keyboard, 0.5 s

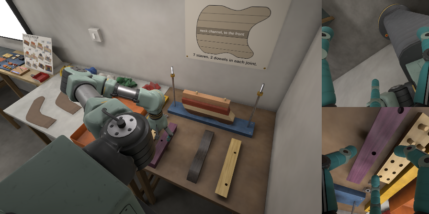R -82 703 514, 0 100 0, -88 0 48, 72, tips 0 -44 147, 38 22 147, -38 22 147. L -573 255 76, 0 100 0, 60 0 80, 142, tips 0 82 147, 71 -41 147, -71 -41 147. Base. Camera 787, -8 70 71, 99 11 0

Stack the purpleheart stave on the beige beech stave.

R> a3 f39 w1 q1 x1
